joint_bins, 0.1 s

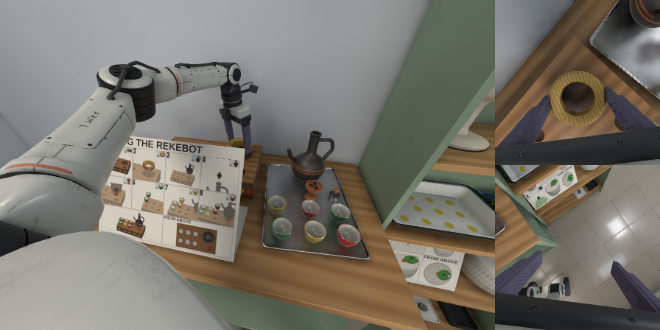R joints 144 68 -104 119 -68 106 -114, 365 -321 316, 25 -7 -97, -26 -97 0, 128. L joints 108 47 -120 48 112 -80 -15, 594 485 133, 12 -3 -99, -19 -98 1, 99. Torso joints 395. Base. Head 40 37. Camera 137 56 498, 61 52 -60, 65 -76 0

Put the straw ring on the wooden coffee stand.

128 128 128 128 128 128 128 255 125 129 129 129 127 130 128 177 128 128 128 128 128 128
